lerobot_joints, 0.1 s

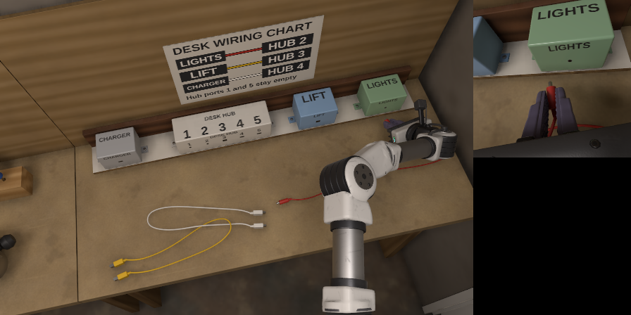R joints 20 100 123 75 122 70 -110, 786 -464 79, 74 2 -67, 2 -100 -1, 11. Torso joints 645. Base. Camera 315 139 1180, 44 -11 -89, -35 -93 -6
{"j1.pos": 19.5, "j2.pos": 100.0, "j3.pos": 122.9, "j4.pos": 74.9, "j5.pos": 121.6, "j6.pos": 69.8, "j7.pos": -109.7, "grip.pos": 10, "t1.pos": 645.2, "forward.pos": 0.0, "left.pos": 0.0, "turn_left.pos": 0.0}

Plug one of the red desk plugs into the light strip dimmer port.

{"j1.pos": 18.9, "j2.pos": 98.3, "j3.pos": 123.4, "j4.pos": 72.1, "j5.pos": 124.6, "j6.pos": 61.4, "j7.pos": -103.5, "grip.pos": 0, "t1.pos": 645.9, "forward.pos": 0.0, "left.pos": 0.1, "turn_left.pos": 0.0}
